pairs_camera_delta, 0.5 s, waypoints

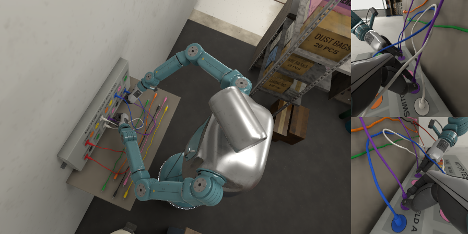R -302 -112 1398, -72 3 69, -37 83 -42, 0, tips 16 37 123, 16 58 125, 6 44 64. L -355 15 1335, -82 -4 57, -33 84 -42, 1, tips 15 -34 125, 16 -56 126, 7 -44 65. Base. Camera 1346, 14 -40 -91

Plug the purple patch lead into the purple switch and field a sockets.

R: position x=-7 y=-4 z=+0 rotation rx=+0.1 ry=+0.0 rz=+0.1 thumb thumb_x=+1 thumb_y=+19 thumb_z=-8 index index_x=+4 index_y=-20 index_z=-8 middle middle_x=+0 middle_y=+1 middle_z=-1 | L: position x=-6 y=-3 z=+0 rotation rx=+0.0 ry=+0.1 rz=+0.1 grip=-1 thumb thumb_x=+1 thumb_y=-19 thumb_z=-6 index index_x=+3 index_y=+20 index_z=-7 middle middle_x=+0 middle_y=-1 middle_z=-3 | base forward=+0 left=+0 turn_left=+0.0
